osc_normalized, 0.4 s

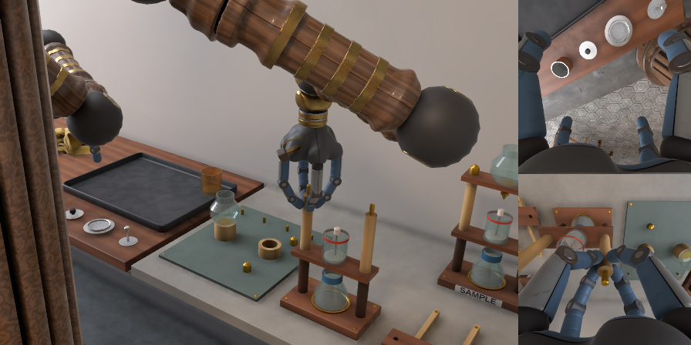R 477 -381 1020, 0 0 -100, 87 49 0, 17, tips 0 -17 178, 18 0 178, 0 20 178, -19 0 179. L 560 332 995, 0 0 -100, 0 -100 0, 195, tips 0 110 179, 110 0 179, 0 -110 179, -110 0 179. Base. Camera -626 -664 1592, 86 31 -41, 35 -94 2

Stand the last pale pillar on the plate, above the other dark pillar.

[0.000, 0.000, 0.000, 0.000, 0.000, 0.000, 0.64, 0.000, -0.224, 0.078, 0.310, 0.009, 0.178, 0.012, 0.257, 0.139, -0.329, 0.008, 0.196, 0.000, 0.000, 0.000, 0.000, 0.000, 0.000, -1.00, 0.000, 0.000, 0.000, 0.000, 0.000, 0.000, 0.000, 0.000, 0.000, 0.000, 0.000, 0.000, 0.000, 0.000, 0.000]
